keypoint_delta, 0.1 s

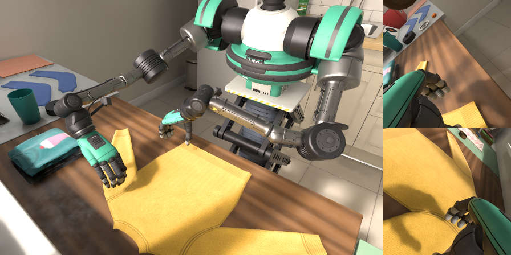R -230 521 512, 0 100 1, 80 0 -60, 62, tips 15 8 125, 21 85 125, 4 86 125, -12 85 122, -27 85 109. L -43 517 677, -1 100 1, 78 1 -63, 59, tips 15 -9 124, 21 -84 126, 4 -83 125, -12 -85 122, -28 -84 109. Base. Camera 563, 0 58 82, 100 0 0

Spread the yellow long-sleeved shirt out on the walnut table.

R500507500505499496494499504t500503500i500496500m500495500r500498500l500498500 L501506500494501504506501495t500491499i500504500m500501500r500506500l500503500 B500500500
